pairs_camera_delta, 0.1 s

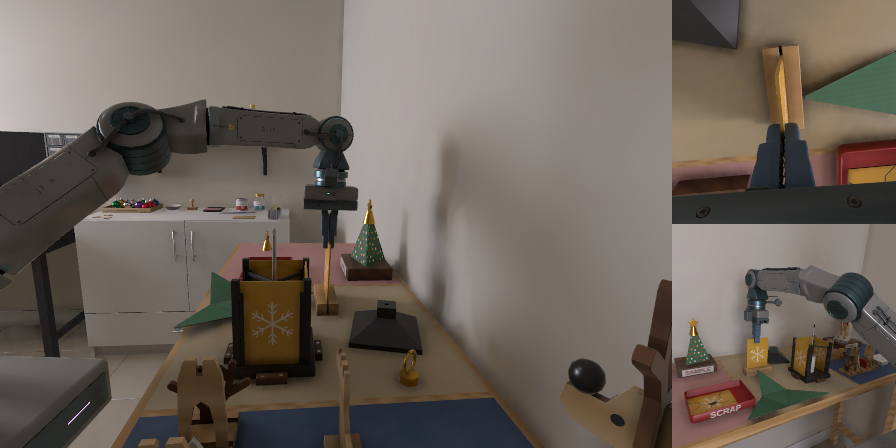R -17 39 750, -5 98 18, -99 -3 -11, 2. Camera 327, 3 -98 -20

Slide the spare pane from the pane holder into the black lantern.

position x=+1 y=-31 z=-7 rotation rx=+0.1 ry=+0.3 rz=-0.5 grip=-1
